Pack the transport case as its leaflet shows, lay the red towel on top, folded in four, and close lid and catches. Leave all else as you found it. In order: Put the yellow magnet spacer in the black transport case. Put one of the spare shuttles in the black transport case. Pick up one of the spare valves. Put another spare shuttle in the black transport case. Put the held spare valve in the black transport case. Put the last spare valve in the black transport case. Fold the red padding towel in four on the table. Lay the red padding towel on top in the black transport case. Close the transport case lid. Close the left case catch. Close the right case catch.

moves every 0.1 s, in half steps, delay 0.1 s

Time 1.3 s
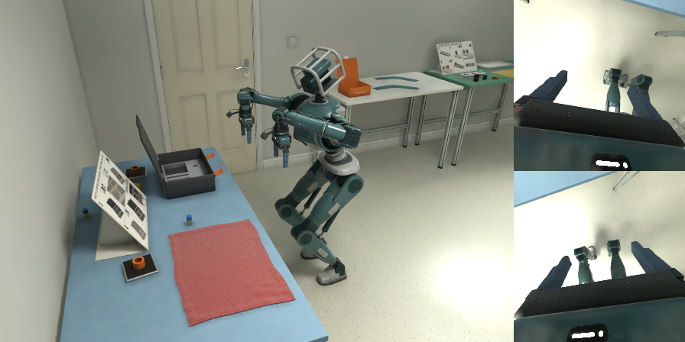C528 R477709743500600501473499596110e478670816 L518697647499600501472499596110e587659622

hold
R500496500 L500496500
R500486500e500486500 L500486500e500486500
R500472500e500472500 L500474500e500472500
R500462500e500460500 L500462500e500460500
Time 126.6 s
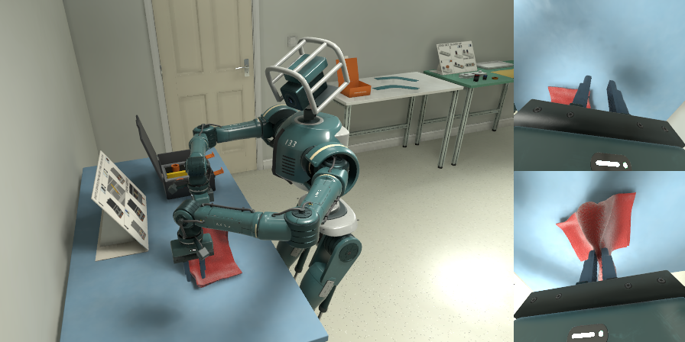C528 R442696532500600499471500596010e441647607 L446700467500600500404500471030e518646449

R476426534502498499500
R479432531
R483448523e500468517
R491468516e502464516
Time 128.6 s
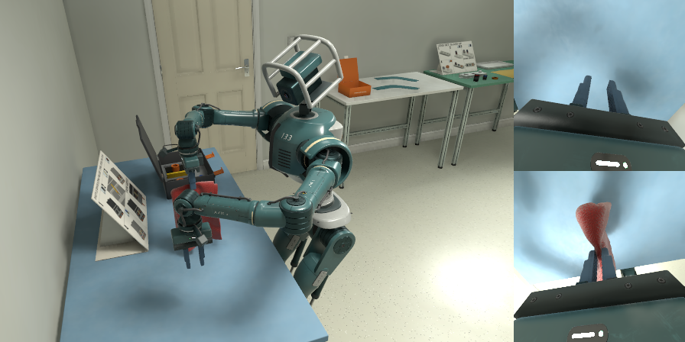C528 R433676557500600500469500595010e437634630 L443700482500600500404500470030e516646464

B495465500
B495464501
L500500500 B495462501
B495461501
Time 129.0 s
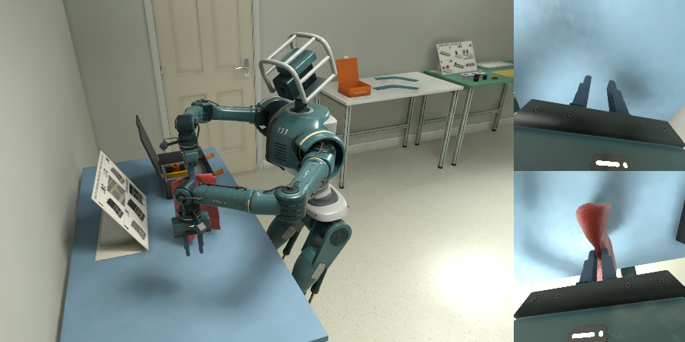C528 R431676571500600500469500595010e435634645 L441700497500600500404500470030e513646479

B495461500
B495461500
B495460501
B495460501
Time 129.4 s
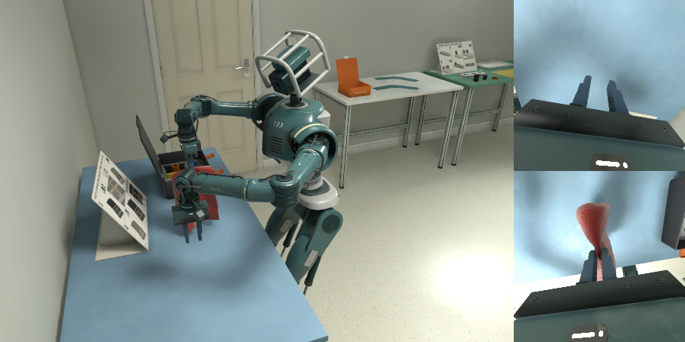C528 R428676588500600500469500595010e432634661 L438700513500600500405500470030e510646496

B495461501
B495463500
B495464500
B495466500
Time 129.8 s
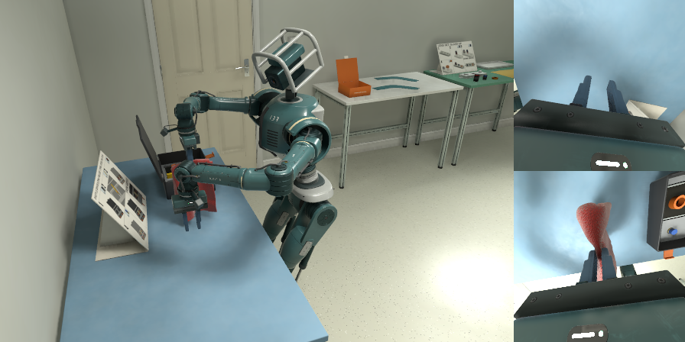C528 R425676604500600500469500595010e429634677 L435700529500600500405500470030e508646512

B496468501
B496470501
B496472501
B496475500
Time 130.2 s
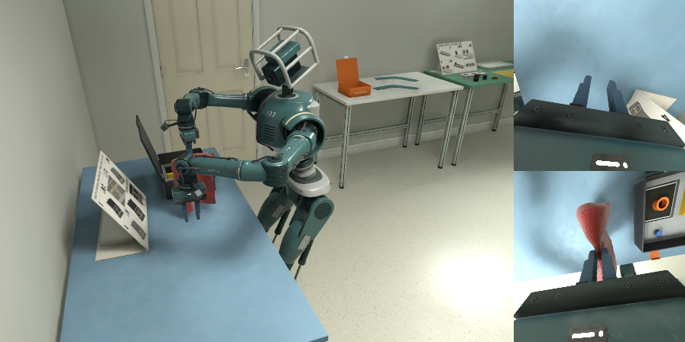C528 R422676618500600500469500595010e426634691 L433700543500600500405500470030e505646526

B497479500
B498482500
B498485500
B499488500
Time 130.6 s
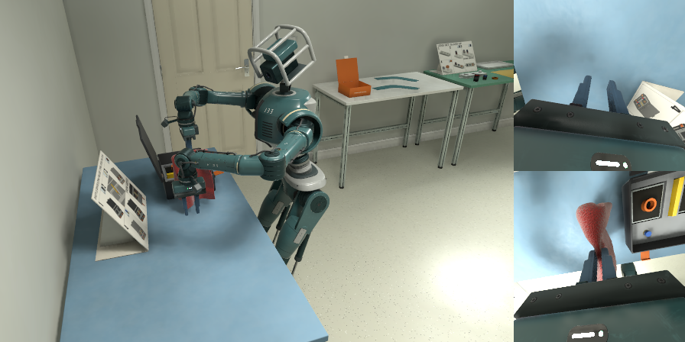C528 R420676627500600500469500595010e424634700 L431700553500600500405500470030e504646535

B499492500
B499495500
hold
hold
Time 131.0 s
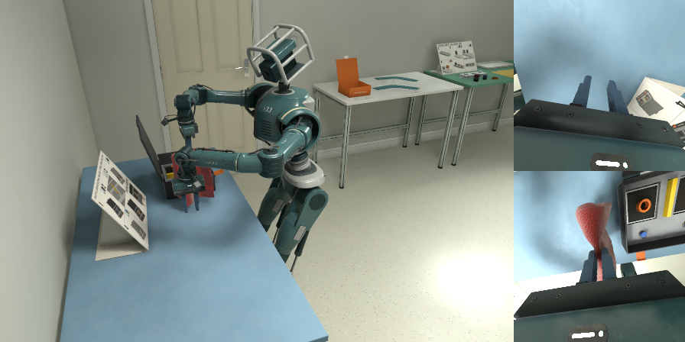C528 R420676631500600500469500595010e424635704 L430700556500600500405500470030e503646539

hold
hold
hold
R496502512
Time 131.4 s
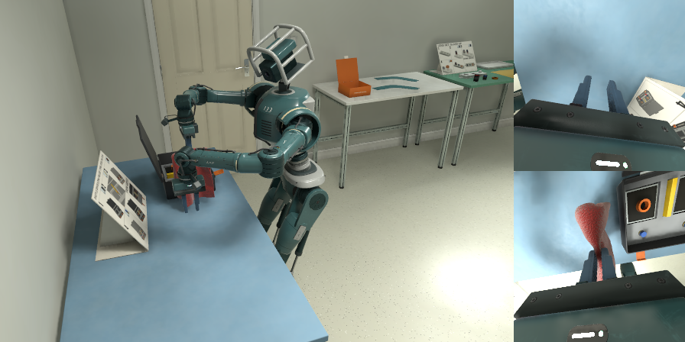C528 R420676631500600500469500595010e424634704 L430700556500600500405500470030e503646539

R490506527
R483512548
R479516567
R474520577
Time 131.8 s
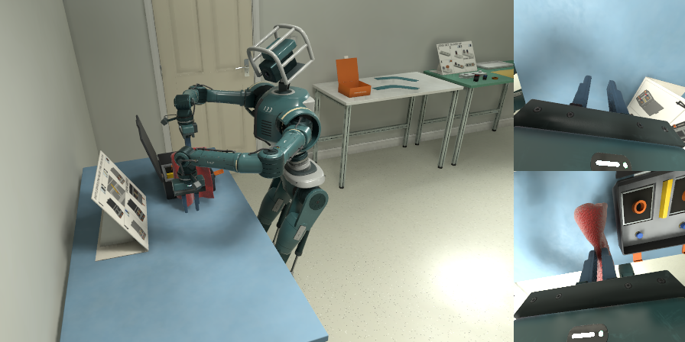C528 R418677637500600500469500595010e423636710 L430700556500600500405500470030e503646539

R473520580
R473520580
R473522580500502500500
R474526577
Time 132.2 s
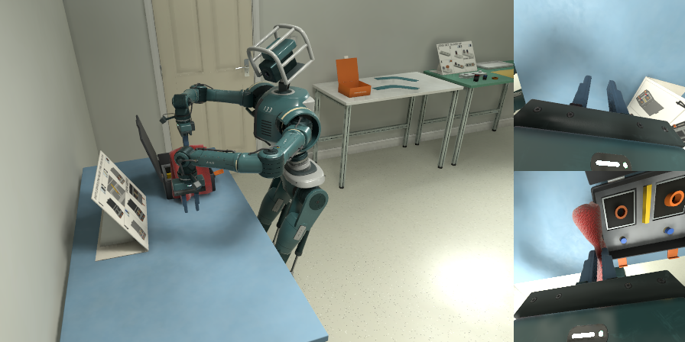C528 R413681653500600500469500595010e422639726 L430700556500600500405500470030e503646539

R476530575
R476538570
R479546565
R479550561
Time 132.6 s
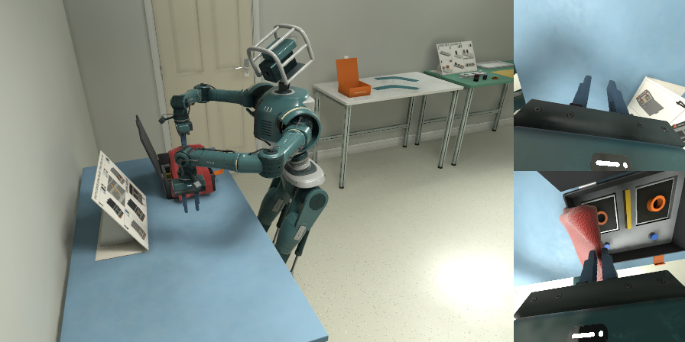C528 R408688669500600499470501595010e425644741 L430700556500600500405500470030e503646539

R480554558503500501500
R482556557
R482556555
R482554555
